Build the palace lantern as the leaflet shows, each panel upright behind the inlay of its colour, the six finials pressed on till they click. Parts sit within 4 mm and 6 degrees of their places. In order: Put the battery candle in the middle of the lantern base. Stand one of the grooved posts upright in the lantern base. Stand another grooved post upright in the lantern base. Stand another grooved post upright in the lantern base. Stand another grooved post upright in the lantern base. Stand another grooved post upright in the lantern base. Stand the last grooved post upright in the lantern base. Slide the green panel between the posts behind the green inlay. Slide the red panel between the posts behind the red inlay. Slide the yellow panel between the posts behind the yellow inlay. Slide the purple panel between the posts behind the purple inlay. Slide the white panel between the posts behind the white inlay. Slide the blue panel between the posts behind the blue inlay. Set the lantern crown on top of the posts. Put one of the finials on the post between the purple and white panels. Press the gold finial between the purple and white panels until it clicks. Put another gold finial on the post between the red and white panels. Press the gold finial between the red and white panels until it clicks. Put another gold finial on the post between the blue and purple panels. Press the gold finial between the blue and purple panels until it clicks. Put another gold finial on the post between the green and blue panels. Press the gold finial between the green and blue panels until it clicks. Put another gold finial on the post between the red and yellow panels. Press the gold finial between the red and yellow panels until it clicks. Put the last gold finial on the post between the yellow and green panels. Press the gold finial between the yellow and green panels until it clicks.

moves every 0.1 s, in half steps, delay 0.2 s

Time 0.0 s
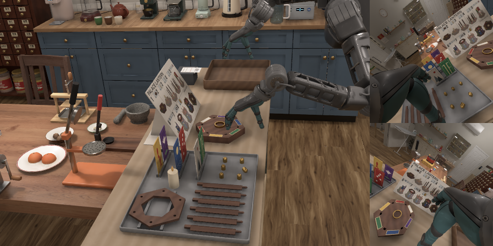C529 R553665686500600499403500525096t515488623i521606624m504606625r487607622e598621769 L543690575500600501596500474096t515512623i521394624m504394625r487393622e651667561

hold
B500504501
B500514505
B499528510
B499541514
B500551517
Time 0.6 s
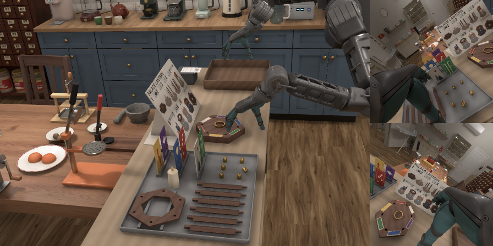C529 R552665682500600500403500524096t515488623i521606624m504606625r487607622e597621767 L543691571500600501597500475096t515512623i521394624m504394625r487393622e651667559

B500558519
B500561520
B502561520
B503556519
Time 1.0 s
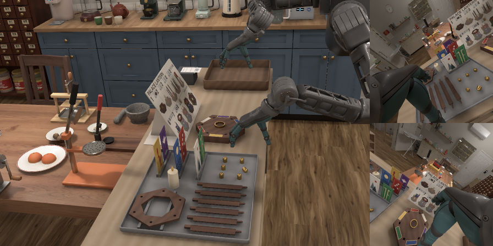C529 R546665653500600499402500519096t515488623i521606624m504606625r487607622e588621743 L544690542500600501598500480096t515512623i521394624m504394625r487393622e652667538

B503549517
B503539513
B502526509
B501512504
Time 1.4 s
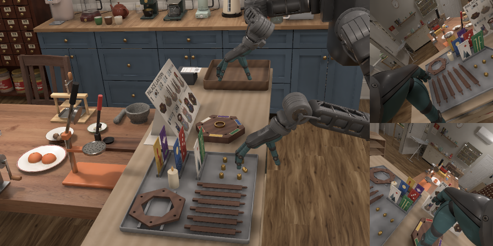C529 R541665626500600499401500514096t515488623i521606624m504606625r487607622e577621714 L544690515500600501599500485096t515512623i521394624m504394625r487393622e653667514

hold
hold
hold
hold
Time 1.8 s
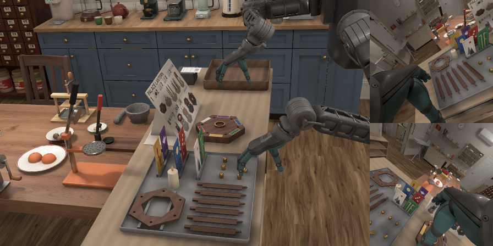C529 R539665618500600500401500513096t515488623i521606624m504606625r487607622e574621706 L544691507500600501599500486096t515512623i521394624m504394625r487393622e653667507

hold
hold
R500502500 L500502500
R500512500e500514500 L500512500e500514500
R500528500e500528500 L500528500e500530500
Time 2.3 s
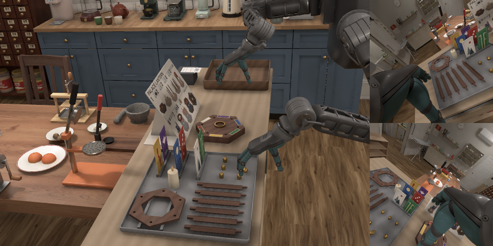C529 R539665618500600499401500513096t515488623i521606624m504606625r487607622e574621706 L544690507500600501599500486096t515512623i521394624m504394625r487393622e653667507

R500536500e500536500 L502536501e500538500
R500530500e500532500 L500532500e500532500
R500518500 L500518500e500518500
hold
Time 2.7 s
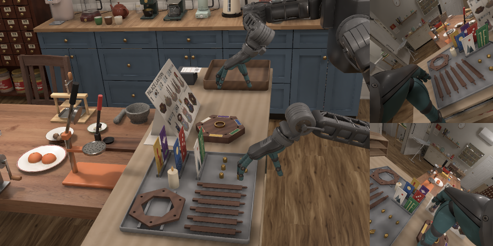C529 R539670618500600499401500513096t515488623i521606624m504606625r487607622e574626706 L544696507500600501599500486096t515512623i521394624m504394625r487393622e653673507

hold
hold
hold
R500500500
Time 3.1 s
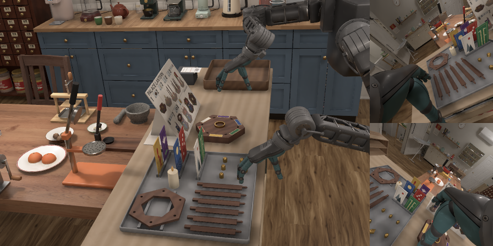C529 R539673618500600499401500513096t515488623i521606624m504606625r487607622e574629706 L544698507500600501599500486096t515512623i521394624m504394625r487393622e653675507

hold
Ri501500500r500487501
Ri502500500m501500500r500460494
Ri502500500m502500500r502439468
Rm502500500r503450451
Rr503477454
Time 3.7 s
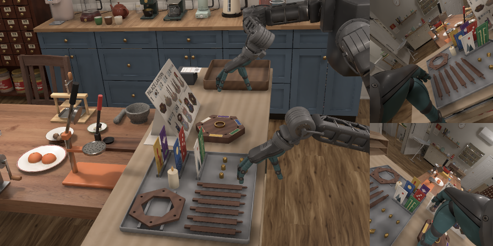C529 R539673618500600499401500513096t515488623i522605624m504606625r487589622e574629706 L544698507500600501599500486096t515512623i521394624m504394625r487393622e653675507

Rr501496475
hold
Rt500502501i501497501m500498500r500500497 L497500501t500498501i500502501m500502500r500502500
R502502534501494498500t500512501i500485501m500488500r500500499 L475508519500502500500t500489501i500512501m500512500r500512500
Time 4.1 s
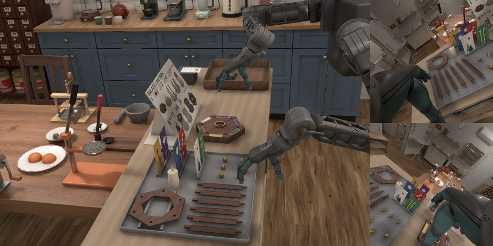C529 R539673618500600499401500513096t515488623i523606624m506606625r490540571e574629706 L544698507500600501599500486096t515512623i521394624m504394625r487393622e653675507

R507502580500486496500t500511501 L443520546500504500500m500512500r500512500
R508504610501482494500t500513501i500489500m500488500 L424524568500506500500t500487500i500512500m500512500r500512500
R509504617501480494500t500512500i500490500m500488500e560494618 L419520575500506500500t500488500i500510500m500512500r500512500
R509504617501480494500t500512500i500489500m500488500e571486617 L418518572t500493501i500504500m500502500r500507500
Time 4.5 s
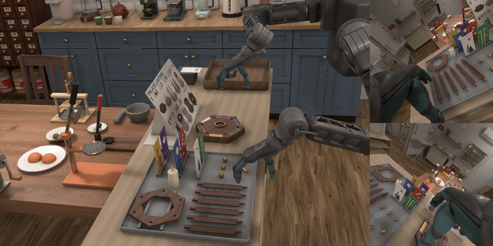C529 R540673626502600500400502508082t515497624i523592626m506597625r490540566e577629715 L539700511501600501599500485083t515503624i521405626m504404625r487403622e648675506

R510502620501480494500t500511500i500489500m500488500 L419518575501504503500t500497500m500501500r500501500
R510502620500480496500t500511500i500489500m500488500 L420516577501504503500t500493500i500503500m500502500r500502500
R511504618499480497500t500510500i500488500m500488500 L418516577500504500500t501478498i500512500m500508500e411516534
R509506617499480497500t500509500i500494500m500493500 L416518576t500501500i500501500m500501500r500501500e410520546
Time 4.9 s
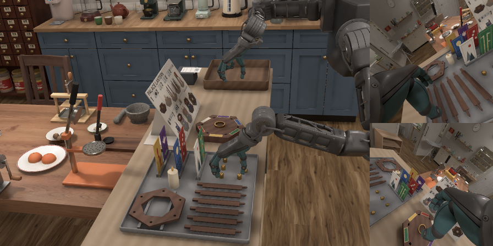C529 R542674651506600501400506493055t515511625i523580626m506582625r490540566e592628741 L521705528501600501598500481067t515493625i521412625m504410625r488413622e630676505

R510504615498480499500t500504500i500496500m500495500 L417518578501502503500t500505500i500499500m500502500r500501500e416518553
R511504613500480500500t500503500m500497500 L420520577501504503500t499511500e419512559
R512504612499480502500i500497499m500498499 L418522577m500501500e419508564
R510504611497480501500t501511497i500494498m500495498r500500498 L416524576500504500500
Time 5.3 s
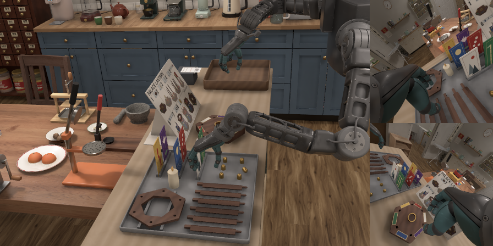C529 R545675677507600501403507478034t515522625i523570626m506571625r490540566e616626759 L503708544501600501598500479056t515487625i521416626m504415625r488414622e611679514

R512506612497480501500t500503500i500499500m500499500r500500499 L419528575500504500500
R512504612498480504500t500508498i500497499m500496499r500500499 L424532568499504502500
R513504614497480505500t499496501i500503501m500502501r500500501 L431538558499504502500
R515506611498480504500 L447536542
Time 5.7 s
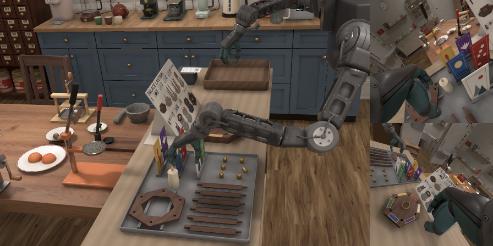C529 R547675698505600501407505465023t516528623i523565624m506567624r490540565e638623767 L487713559501600501597499476060t515491624i521416626m504416625r488415622e593680529

R515506604500482504500 L468526525501502503500
R511506580500486504500 L485516508
R509504553498490504500 L495508502
R503500526 L497504501500500500500
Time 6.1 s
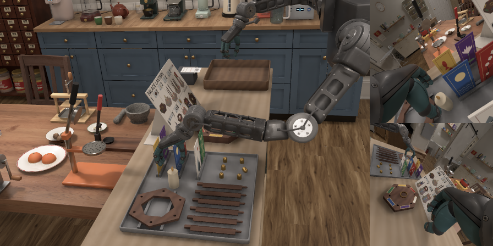C529 R550676725501600500413501450028t515526624i523568625m506568625r490540566e654620768 L473720571500600501596500474060t515491624i521416626m504416625r488415622e583677540

R501500512 L500502500
hold
hold
R500500500
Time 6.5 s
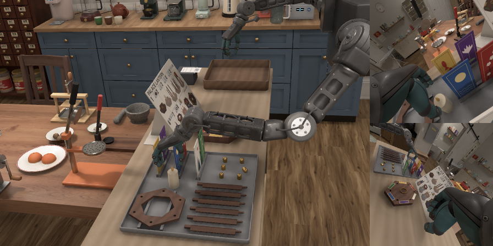C529 R551677733500600499415499447028t515525624i523568625m506568625r490540566e657620768 L472721571500600501596500473060t515491624i521416626m504416625r488415622e582677541

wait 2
L501512498
L504526497
L505536498
L503540499
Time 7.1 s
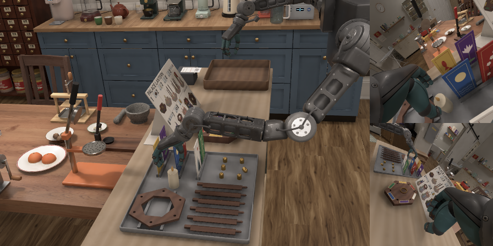C529 R551677733500600499415499447028t515525624i523568625m506568625r490540566e657620768 L472722571500600501596500473060t515491624i521416626m504416625r488415622e583677541

L501540498
L500534500
L500526500
L500516500t500494500i500504500m500505500r500505500
